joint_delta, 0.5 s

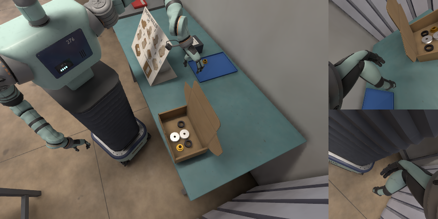R joints -39 12 -6 103 52 -57 -75, 101 -264 611, 4 -29 -96, 36 90 -26, 39, tips 13 13 105, 18 65 106, 4 65 106. L joints 83 101 -92 124 74 -52 75, 447 370 1014, 0 0 -100, -100 -5 0, 59, tips 12 -3 104, 18 -75 105, 3 -75 106. Torso joints 288. Base. Camera 706 -144 1589, -33 37 -87, 78 63 -3

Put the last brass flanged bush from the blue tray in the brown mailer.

R500500500500500500500501t500500500i500499500 L392539470424371555653499t500500500i500500501m500500500 B500500500
